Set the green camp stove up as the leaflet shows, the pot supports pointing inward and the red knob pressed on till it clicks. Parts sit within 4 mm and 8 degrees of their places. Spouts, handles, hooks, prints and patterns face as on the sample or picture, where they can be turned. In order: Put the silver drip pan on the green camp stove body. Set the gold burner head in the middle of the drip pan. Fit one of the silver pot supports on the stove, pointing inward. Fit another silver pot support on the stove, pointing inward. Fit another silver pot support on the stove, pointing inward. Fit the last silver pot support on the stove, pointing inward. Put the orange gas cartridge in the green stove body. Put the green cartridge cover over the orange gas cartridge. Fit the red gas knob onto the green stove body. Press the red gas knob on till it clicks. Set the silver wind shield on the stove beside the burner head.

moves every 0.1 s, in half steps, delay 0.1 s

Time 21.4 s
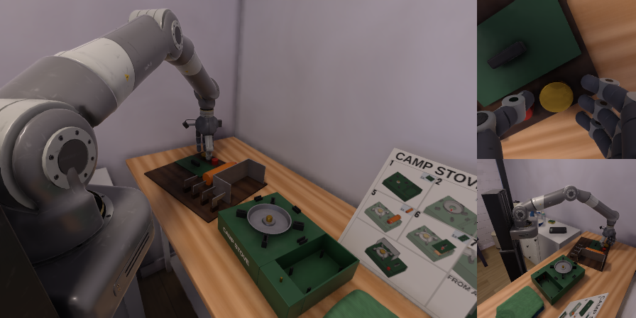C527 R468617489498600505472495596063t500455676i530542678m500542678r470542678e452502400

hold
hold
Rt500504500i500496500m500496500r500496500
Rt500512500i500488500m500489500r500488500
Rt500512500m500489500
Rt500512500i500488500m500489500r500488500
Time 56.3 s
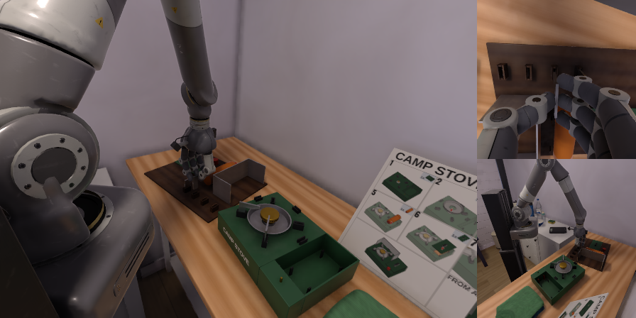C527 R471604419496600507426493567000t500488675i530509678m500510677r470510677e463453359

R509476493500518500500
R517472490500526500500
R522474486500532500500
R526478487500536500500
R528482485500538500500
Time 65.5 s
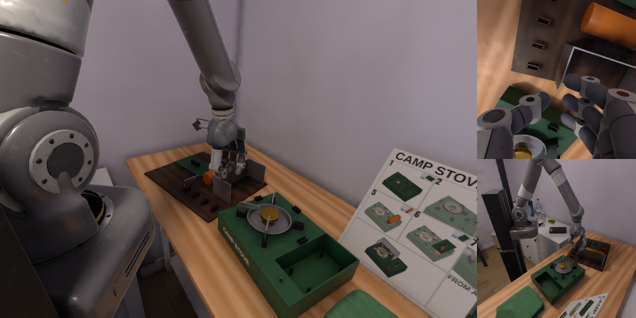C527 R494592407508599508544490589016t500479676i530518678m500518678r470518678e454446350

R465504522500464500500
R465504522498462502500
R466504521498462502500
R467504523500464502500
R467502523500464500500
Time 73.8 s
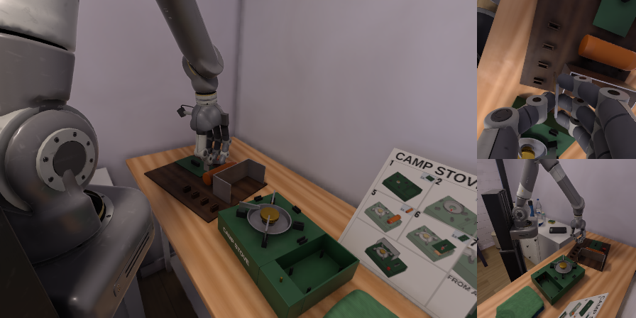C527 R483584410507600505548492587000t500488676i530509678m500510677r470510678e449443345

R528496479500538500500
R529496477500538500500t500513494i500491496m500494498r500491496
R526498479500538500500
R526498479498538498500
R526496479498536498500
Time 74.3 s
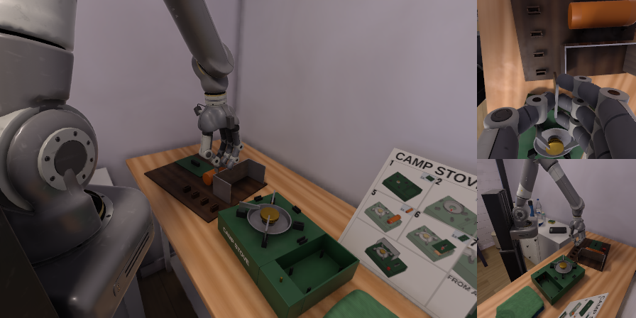C527 R491583404509600503577492563000t500488676i530509678m500510678r470510678e449443344

R526496481500536500500
R528496479500538500500
R529498477500538500500
R526498479500538500500
R528496479498538498500
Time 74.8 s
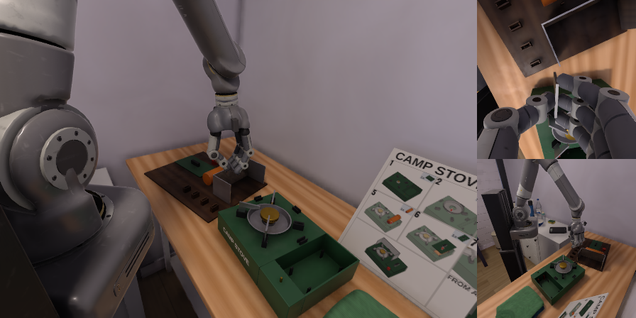C527 R498582398509600499594492532000t500488676i530509678m500510678r470510678e449443344

R528496479498538498500
R526496481500538500500
R526496481500538500500
R528496479500538500500
R528496479500536500500
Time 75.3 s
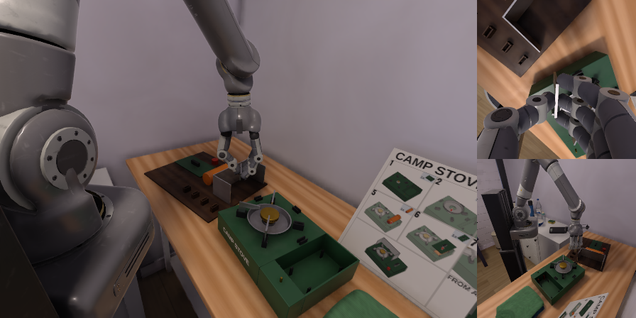C527 R506581393508600495600491496000t500488676i530509678m500510678r470510678e450443346

R529496477498536500500
R527496477498538500500
R526498479500538498500
R528496479500538498500
R528496479500538500500
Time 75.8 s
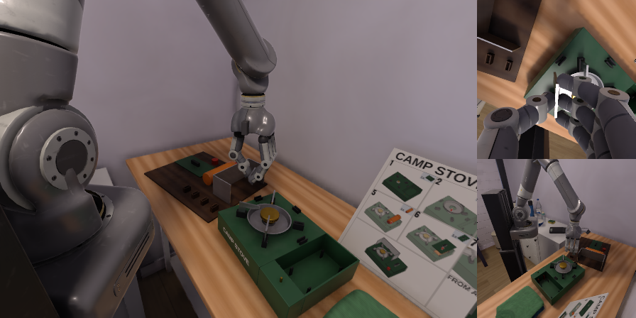C527 R513580386506599492591491460000t500488676i530509678m500510678r470510678e452444347

R528496479500538500500
R528498479498538500500
R526496479498536500500
R528496479500536500500
R528496479500538500500
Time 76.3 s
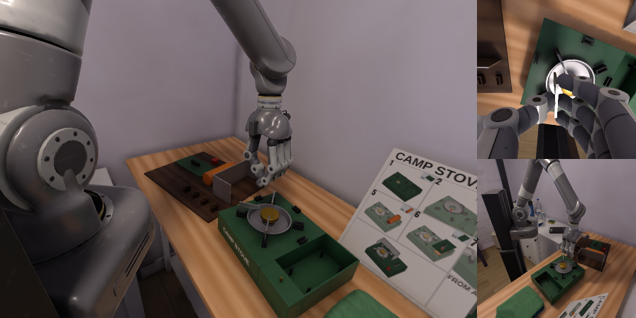C527 R521579380503599490571491431000t500488676i530509678m500510678r470510678e454446350

R528496479500538500500
R526498479500538500500
R526498479500538500500
R528498479500538500500
R528500479500538500500
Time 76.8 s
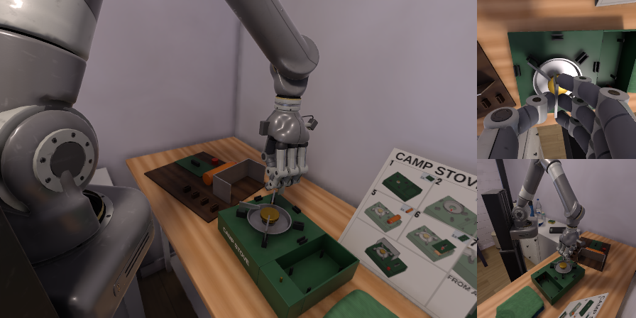C527 R529578375499599490541491409000t500488676i530509678m500510678r470510678e457448353

R526504479500536500500
R526506481500536500500
R524510480500538500500
R522514482500538500500
R522518482500538500500
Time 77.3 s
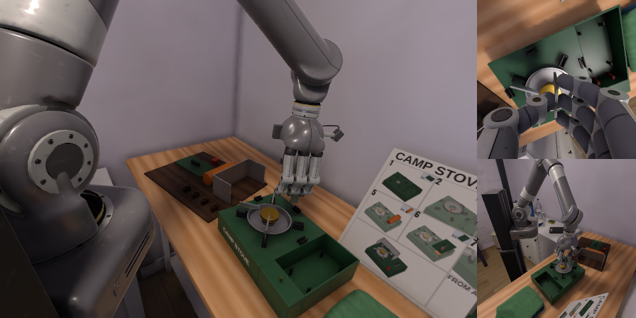C527 R536580369495599491506491401000t500488676i530509678m500510678r470510678e462452358

R520524484500536500500
R513530487500530500500
R509530493500522500500
R504526496500516498500
R502520498500510498500
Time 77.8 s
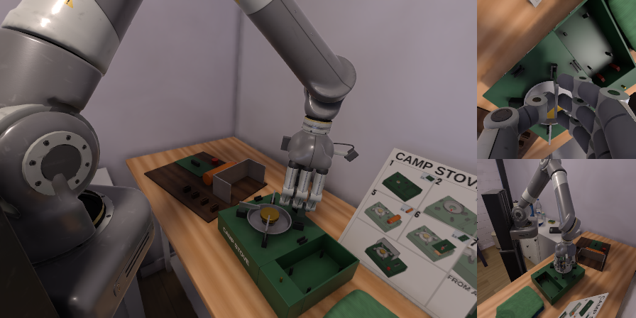C527 R540588366492599493478491403000t500488676i530509678m500510678r470510678e468458364

hold
R500502500
hold
hold
R498508500498500502500
R496516502
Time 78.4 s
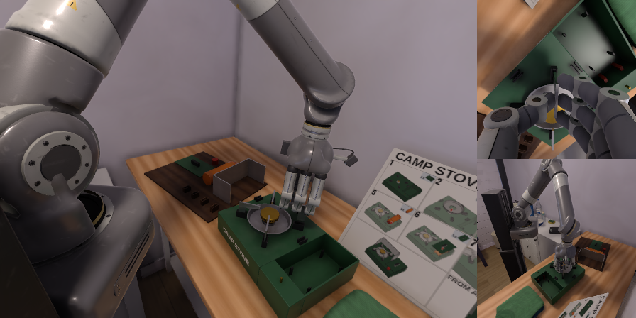C527 R540590366492599493475491404000t500488676i530509678m500510678r470510678e469459365

R498524502
R500526500
R500524500
R500518500
R500510500
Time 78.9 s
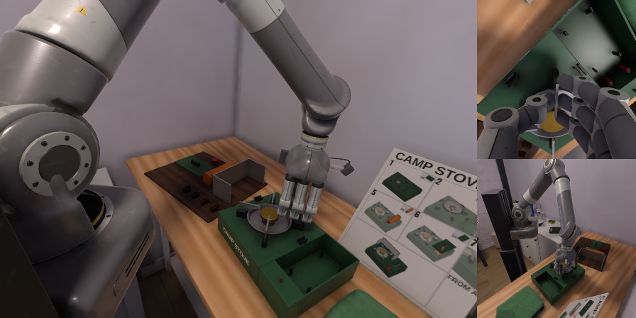C527 R540596366492599492475490404000t500488676i530509678m500510678r470510678e471463368

hold
hold
Rt500506498i500495498m500497499r500496498
Rt500499500i500499500m500499500r500499500
Rt500498500i500502500m500502500r500501500
Rt500498500i500503500m500503500r500503500
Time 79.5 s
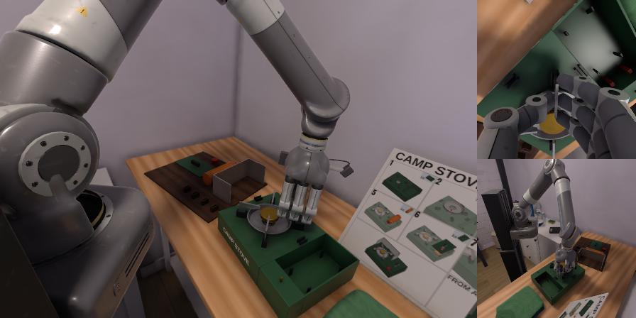C527 R540597366492599492475490404000t500487676i530509678m500510678r470510678e471463368

Rt500497500i500504500m500504500r500504500
Rt500494500i500507500m500506500r500507500
Rt500495500
Ri500505500
hold
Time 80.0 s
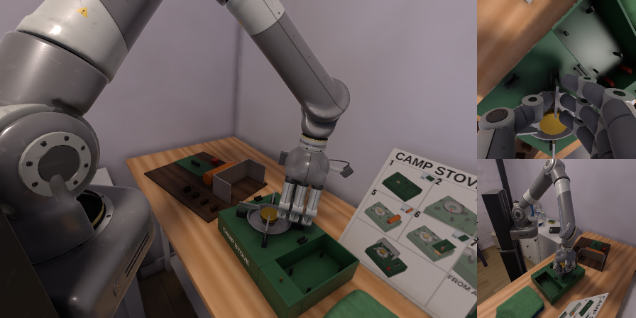C527 R540597366492599492475490404011t500481676i530516678m500516678r470516678e471463368

Rm500501500
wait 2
R498486500
R498470502
R488452517498494500500
R476444538496486500500t500496500i500504500m500504500r500504500
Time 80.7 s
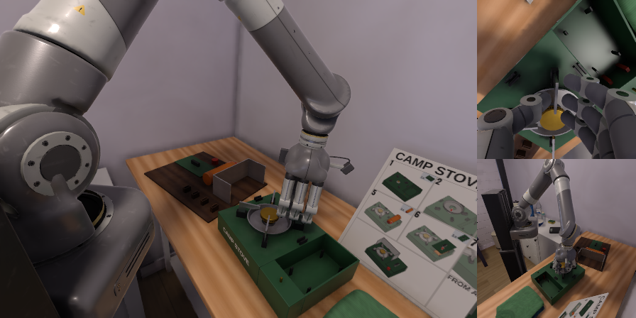C527 R540594366492599492475490404014t500480676i530518678m500518678r470518678e470461367

R459460566494476501500t500487500i500512500m500513500r500512500
R445484585492468501500t500480500i500519500m500520500r500519500
R440500594492466499500t500482500i500518500m500518500r500518500
R438504594492466499500
R438506594492464497500
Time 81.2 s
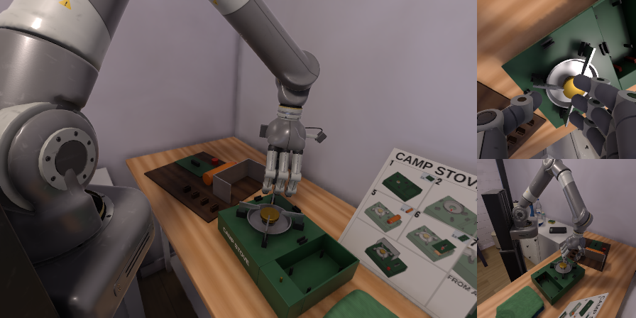C527 R528586384495599485498485401047t500464676i530534678m500535678r470534678e456458369

R440508594492464497500
R438506596492466497500
R438506594494466497500
R438506592494466497500
R440506592494466495500
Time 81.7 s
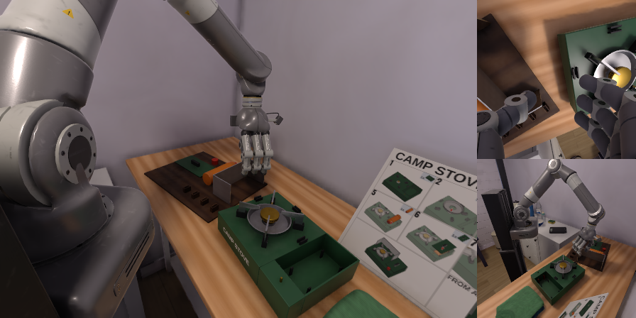C527 R511587410504597477530477407057t500459676i530540678m500540678r470540678e443464377

R440508594494466495500
R438508592494466495500
R438510592495466493500
R440516590497466494500
R447538579498470496500
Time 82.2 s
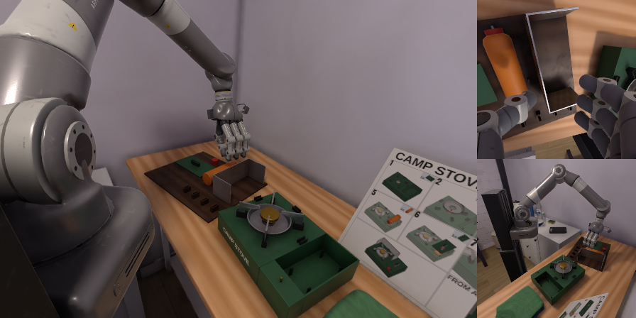C527 R494589436517595474557469424057t500459676i530540678m500540678r470540678e432473385

R457558564498476496500
R474566541498484496500
R488564521500492498500
R497546506
R500528500
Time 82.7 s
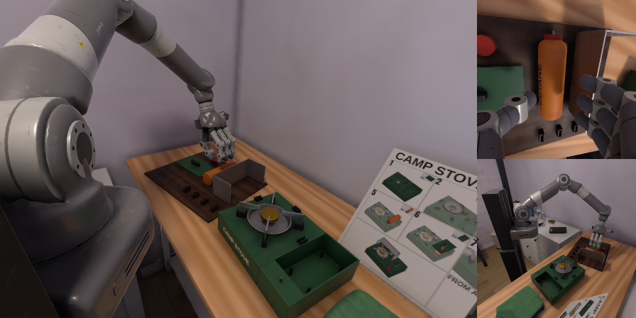C527 R484604451525594476569465437057t500459676i530540678m500540678r470540678e426487393

hold
hold
R502500500
hold
R500500500
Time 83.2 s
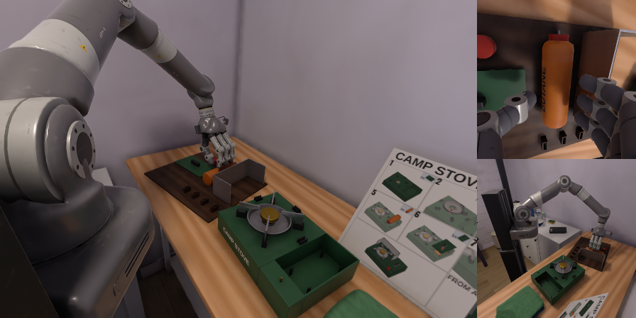C527 R484607451525594477569466437057t500459676i530540678m500540678r470540678e427489394

hold
R502504498
R504514496500498500500
R507524495
R509530493
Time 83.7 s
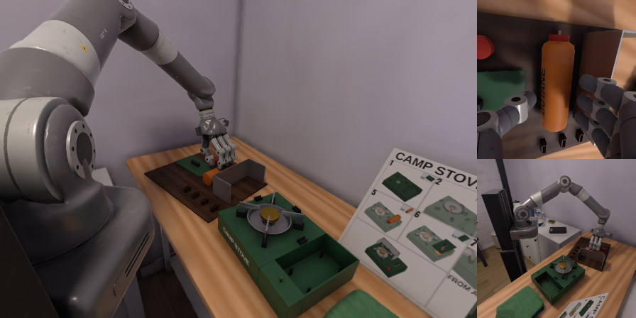C527 R484610451525594477570466437057t500459676i530540678m500540678r470540678e427490395

R509530493502500500500
R507522493
R502512496
R500504498
hold
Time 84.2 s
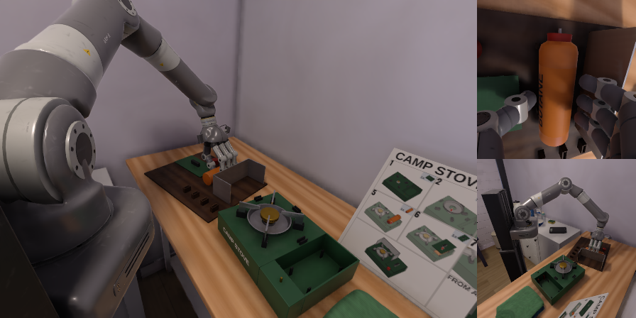C527 R486616449525594477570466437057t500459676i530540678m500540678r470540678e428492396

hold
Rt500505500i500495500m500495500r500495500
hold
Rt500506500i500495500r500495500
Rt500506500i500494500m500495500r500495500
Rt500506500i500495500m500495500r500495500
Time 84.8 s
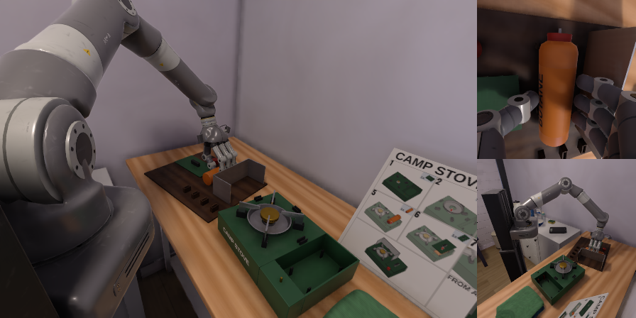C527 R486615449525594478570466437048t500463676i530535678m500535678r470535678e428492396

Rt500501500i500494500r500495500
Rt500505498i500498499m500499499r500498499
Rt500512496i500495498m500497499r500496498
Rt500519495i500493498m500494499r500493498
Rt500519495i500491498m500492499r500491498
Rt500518495m500491498
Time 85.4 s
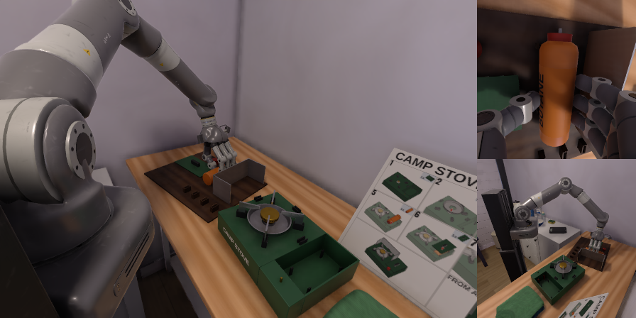C527 R486616449525594477570466437043t500466676i530533678m500533678r470533678e428492396

Ri500490498r500490498
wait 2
R500492500
R500484500
R500472500
R500468500t500514496i500490498m500492499r500491498
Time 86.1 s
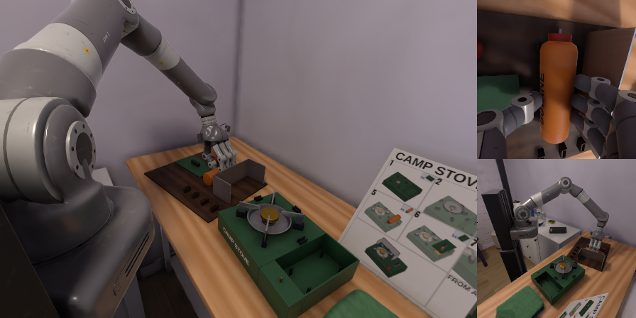C527 R486614449525594478570466437037t500470675i530531678m500531677r470531678e428491395

R500476500t500506499i500495499
R500484500t500504500i500496500m500496500r500496500
Rt500494504i500501502m500501502r500501502
Rt500496504i500499502m500499502r500500502
R500500500t500498504i500498502m500499502r500499502
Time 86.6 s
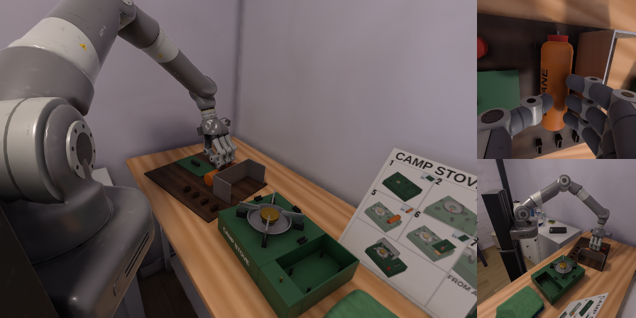C527 R486608449525594478570466437016t500483672i530522677m500522677r470522676e427488394

Rt500501502i500496501m500496501r500496501 B500500500
Rt500503501i500495500m500495500r500495500
Rt500505500i500494500m500494500r500494500
Rt500505500i500494500m500494500r500494500
Rt500505500i500494500m500494500r500495500
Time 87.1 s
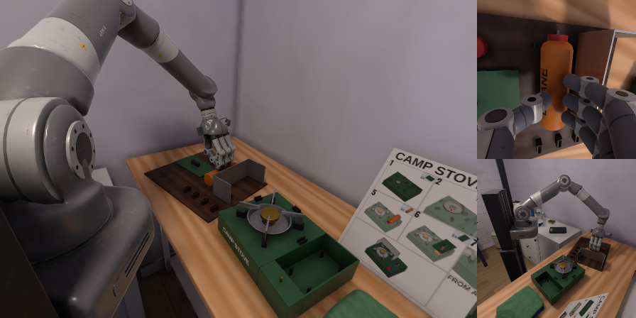C527 R486608449525594478570466437013t500482676i530517679m500518678r470518678e427488394

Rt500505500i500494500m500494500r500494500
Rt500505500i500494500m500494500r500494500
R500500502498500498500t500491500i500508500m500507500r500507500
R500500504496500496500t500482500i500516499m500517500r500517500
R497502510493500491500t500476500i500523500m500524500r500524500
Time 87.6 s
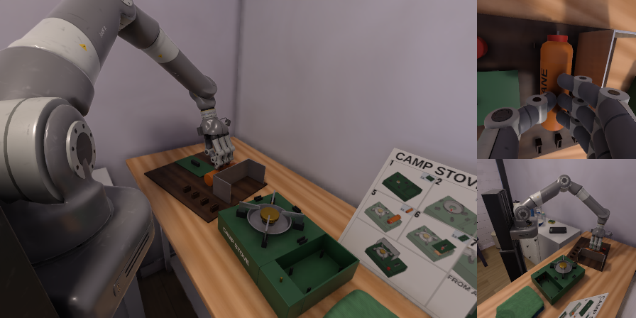C527 R486608449526594477570465437001t500487676i530511679m500512679r470512678e427489394

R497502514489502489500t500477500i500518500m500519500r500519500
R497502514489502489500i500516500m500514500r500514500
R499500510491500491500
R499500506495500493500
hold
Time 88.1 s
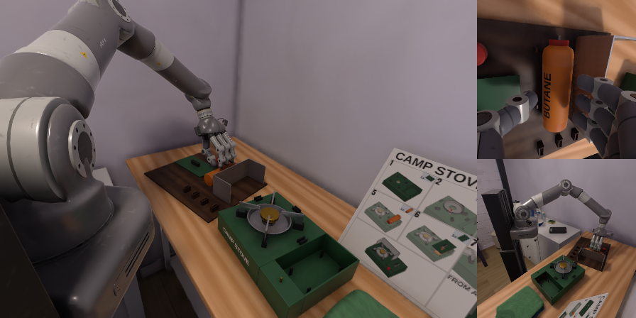C527 R485608452534589469566454440055t500460676i530537678m500538679r470538678e424497397

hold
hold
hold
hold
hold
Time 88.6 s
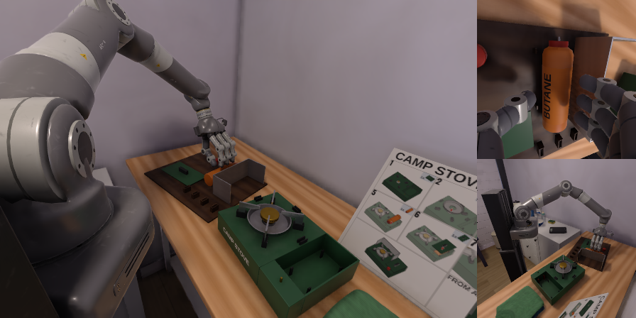C527 R485608452535588468565453440057t500458676i530540678m500539679r470539678e423498398

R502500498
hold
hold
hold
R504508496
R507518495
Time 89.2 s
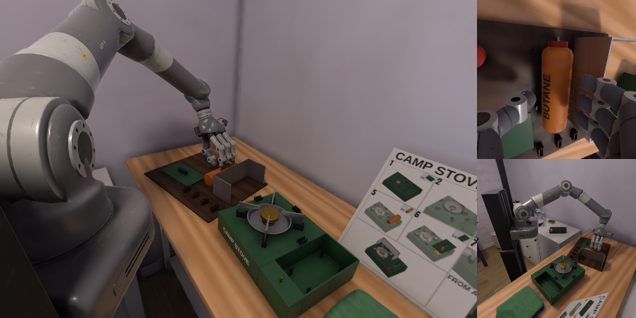C527 R486608452535588468565453440057t500458676i530540678m500539679r470539678e423498398

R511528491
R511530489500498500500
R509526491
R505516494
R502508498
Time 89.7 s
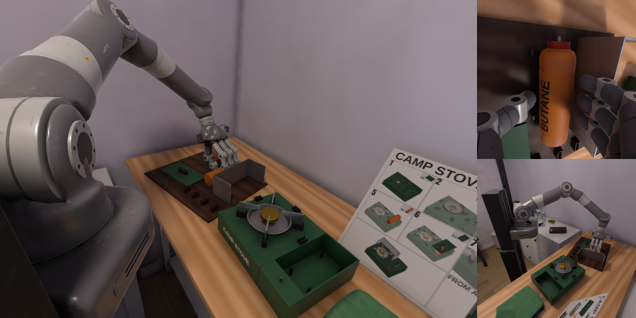C527 R488615450535588468565453441057t500458676i530540678m500539679r470539678e424501399

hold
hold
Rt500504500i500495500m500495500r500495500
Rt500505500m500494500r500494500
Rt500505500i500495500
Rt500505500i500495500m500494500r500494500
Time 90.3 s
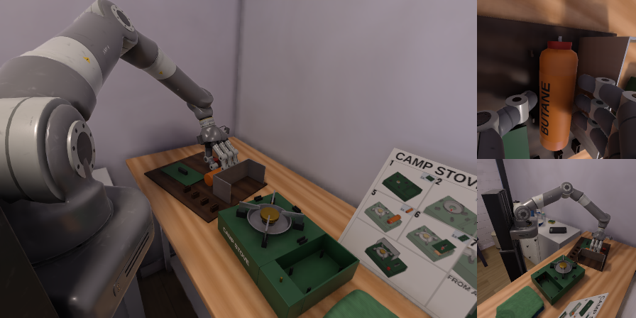C527 R489616450535588469566453441051t500461676i530537678m500536679r470536678e424501399

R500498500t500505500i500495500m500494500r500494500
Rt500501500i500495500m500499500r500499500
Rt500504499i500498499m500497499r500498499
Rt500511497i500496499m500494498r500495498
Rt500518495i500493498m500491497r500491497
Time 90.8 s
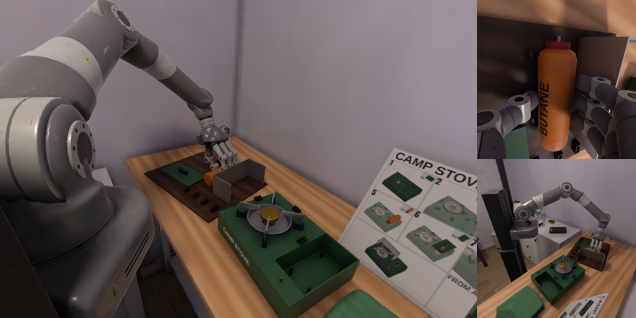C527 R489616450535588469566453441046t500463676i530532679m500533679r470533679e424501399

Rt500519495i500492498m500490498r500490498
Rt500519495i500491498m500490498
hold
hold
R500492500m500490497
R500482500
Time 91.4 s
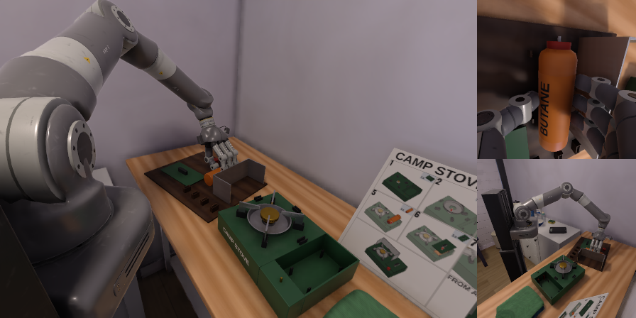C527 R489616450535588469566453441043t500465676i530532678m500532679r470532678e424501399

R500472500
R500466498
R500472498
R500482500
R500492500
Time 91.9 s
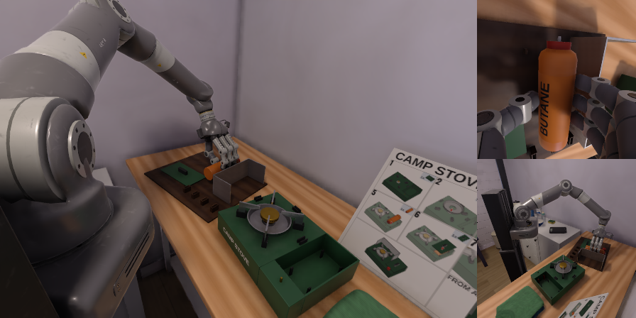C527 R489609450535588469566453441043t500465676i530532678m500532678r470532678e424497397

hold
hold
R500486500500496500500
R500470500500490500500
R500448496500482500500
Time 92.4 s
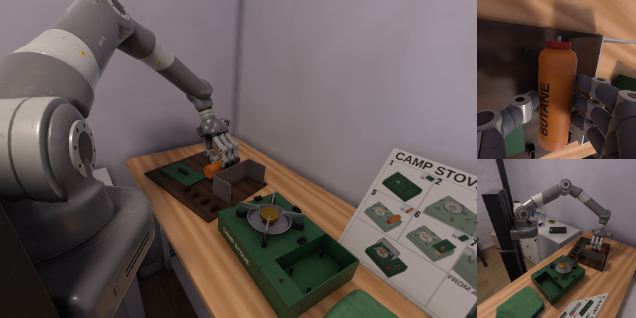C527 R489607450536588470567453442043t500465676i530532678m500532678r470532678e423496397

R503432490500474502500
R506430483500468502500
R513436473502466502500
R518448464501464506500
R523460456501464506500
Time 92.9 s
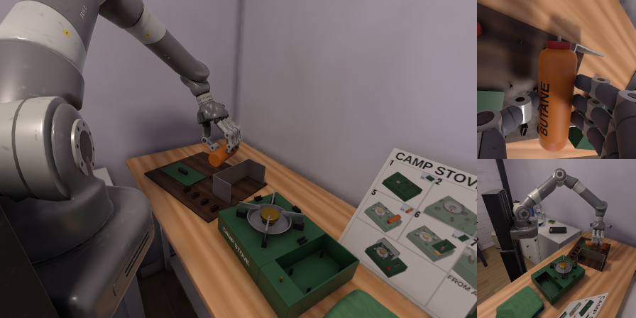C527 R491590446541589482581455463043t500465676i530532678m500532678r470532678e421478387

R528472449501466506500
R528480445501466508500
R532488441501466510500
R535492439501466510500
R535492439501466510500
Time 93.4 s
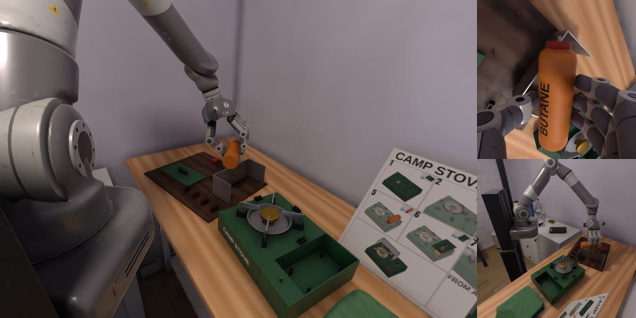C527 R499584431537593496592463492043t500465676i530532678m500532678r470532678e429459371

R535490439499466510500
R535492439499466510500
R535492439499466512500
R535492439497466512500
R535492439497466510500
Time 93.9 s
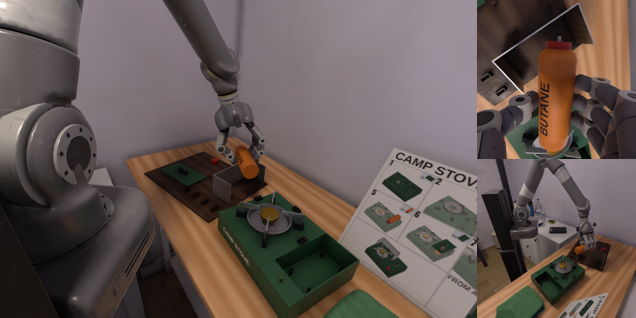C527 R508582414527596507593472524043t500465676i530532678m500532678r470532678e444448356

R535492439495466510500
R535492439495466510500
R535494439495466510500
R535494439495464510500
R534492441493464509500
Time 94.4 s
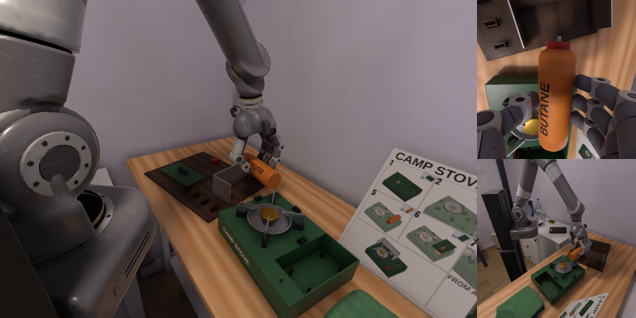C527 R518581398516598510582481555043t500465676i530532678m500532678r470532678e456443342

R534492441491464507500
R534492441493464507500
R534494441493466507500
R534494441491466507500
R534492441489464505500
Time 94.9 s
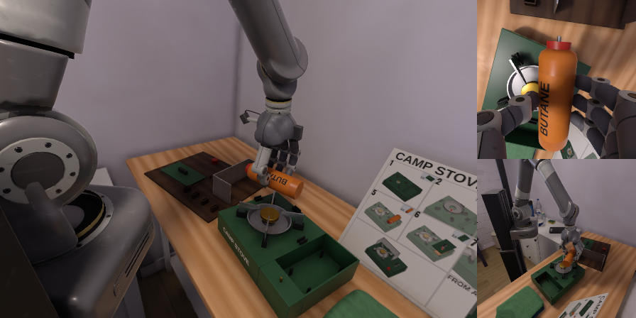C527 R527579381506600507560491580043t500465676i530532678m500532678r470532678e464442335

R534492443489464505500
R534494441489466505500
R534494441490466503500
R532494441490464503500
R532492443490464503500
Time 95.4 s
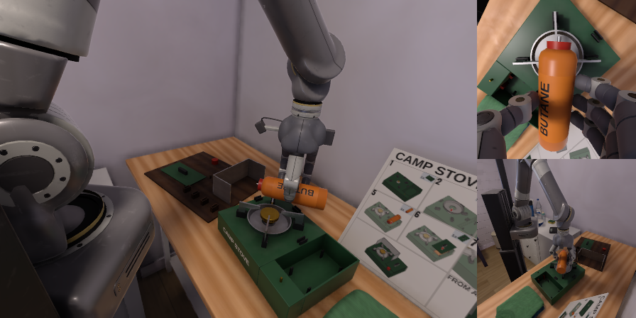C527 R537577365500600499529501596043t500465676i530532678m500532678r470532678e469443332

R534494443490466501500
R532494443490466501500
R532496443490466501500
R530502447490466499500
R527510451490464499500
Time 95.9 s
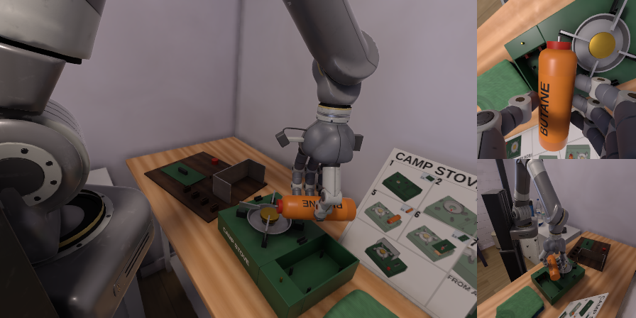C527 R546576349501599490496510599043t500465676i530532678m500532678r470532678e474444330

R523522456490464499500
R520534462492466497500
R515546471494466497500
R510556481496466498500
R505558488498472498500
